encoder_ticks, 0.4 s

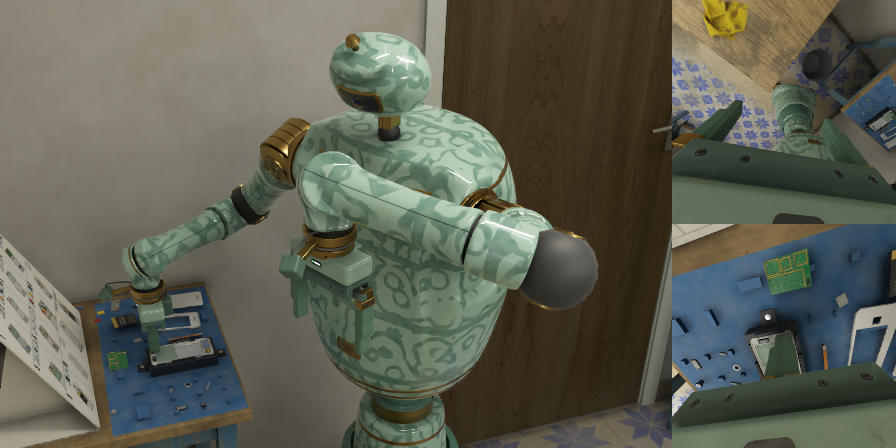R joints -18 45 12 113 81 -109 69, 282 -447 42, 1 -1 -100, -43 -90 1, 0. L joints 125 47 -91 118 -104 121 -148, 365 187 436, 0 -1 -100, 0 -100 1, 110. Torso joints 356. Base. Camera 1017 880 1074, -62 -64 -45, -72 69 -1
1838,2564,2184,3335,2964,805,2835,0,3475,2579,1011,3396,868,3426,365,110,356,0,0,2048

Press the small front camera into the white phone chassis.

1834,2570,2182,3339,2976,802,2845,0,3478,2579,1012,3396,869,3428,364,110,355,0,0,2048
